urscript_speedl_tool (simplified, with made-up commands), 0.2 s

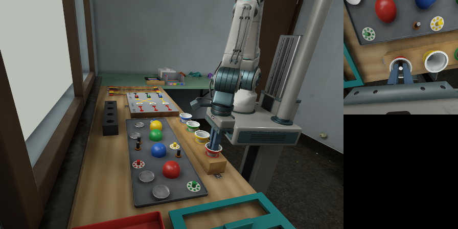R 171 323 529, -1 100 1, -20 -1 98, 11. Camera 408, 3 39 92, 100 -8 0

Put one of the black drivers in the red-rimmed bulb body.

speedl(in_tool([0.000, 0.000, 0.002, 0.02, -0.03, 0.00]), a=5)
rq_move(195)
